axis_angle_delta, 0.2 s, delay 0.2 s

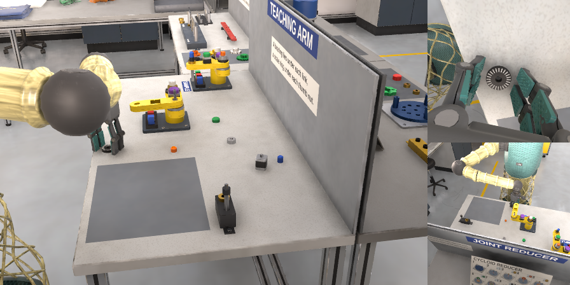R 521 36 18, 0 0 -100, 88 -48 0, 53. Base. Camera 699 -1199 652, 9 88 -47, 99 -12 -2

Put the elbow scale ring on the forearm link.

position: -0.1 0.0 0.0; gripper: 2.8
base: 0.0 0.0 0.0
